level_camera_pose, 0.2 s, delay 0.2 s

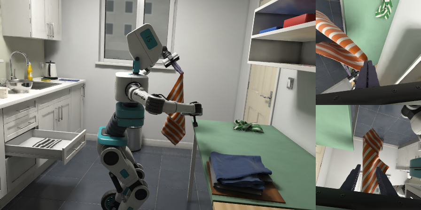R 217 385 1624, -8 34 94, -100 0 -8, 50. L 188 137 1903, 59 62 -53, 79 -58 20, 2. Base. Camera 1353, 1 20 98, 100 -7 0
R554596656492534594400500492050 L547534726559562447579442520002 B500500500

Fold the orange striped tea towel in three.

L547534726559562447579442520000 B470503399
